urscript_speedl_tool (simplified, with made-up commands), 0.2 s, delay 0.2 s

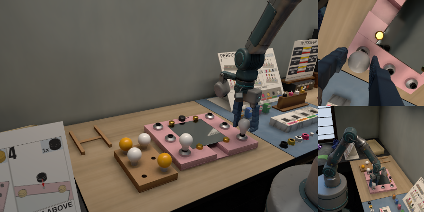R 316 432 869, 0 100 0, -70 0 72, 54. Base. Camera 514, 1 39 92, 100 -4 0

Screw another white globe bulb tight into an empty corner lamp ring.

speedl(in_tool([0.054, -0.010, -0.002, -0.01, 0.04, -2.24]), a=5)
rq_move(103)
set_base([0.000, 0.000, 0.00])
